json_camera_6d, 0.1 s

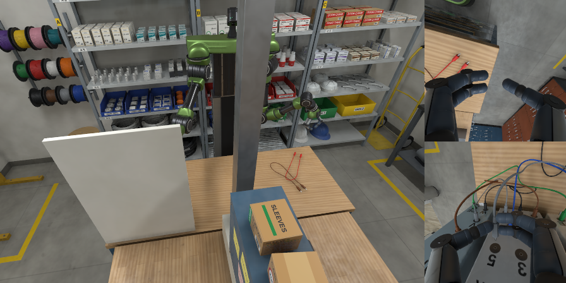R -390 200 1129, -21 84 51, 94 4 33, 5, tips 0 -11 126, 12 10 129, -12 11 130. L 695 -87 1607, 10 89 44, 95 -22 22, 22, tips 0 20 130, 12 -19 131, -12 -19 130. Base. Camera 1113, -3 -78 -63
{"right": {"position": [-0.390, 0.200, 1.129], "rotation": [-0.254, -0.548, 0.797, 0.945, 0.037, 0.326], "gripper": 0.005, "thumb": [0.000, -0.011, 0.126], "index": [0.012, 0.010, 0.129], "middle": [-0.012, 0.011, 0.130]}, "left": {"position": [0.695, -0.087, 1.607], "rotation": [-0.291, -0.398, 0.870, 0.951, -0.219, 0.218], "gripper": 0.022, "thumb": [0.000, 0.020, 0.130], "index": [0.012, -0.019, 0.131], "middle": [-0.012, -0.019, 0.130]}, "base": [0.000, 0.000, 0.000]}

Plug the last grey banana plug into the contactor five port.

{"right": {"position": [-0.390, 0.201, 1.128], "rotation": [-0.254, -0.548, 0.797, 0.945, 0.036, 0.326], "gripper": 0.000, "thumb": [0.000, -0.003, 0.122], "index": [0.012, 0.003, 0.126], "middle": [-0.012, 0.003, 0.125]}, "left": {"position": [0.695, -0.087, 1.607], "rotation": [-0.291, -0.398, 0.870, 0.951, -0.217, 0.219], "gripper": 0.022, "thumb": [0.000, 0.020, 0.130], "index": [0.012, -0.020, 0.130], "middle": [-0.012, -0.020, 0.130]}, "base": [0.000, 0.000, 0.000]}
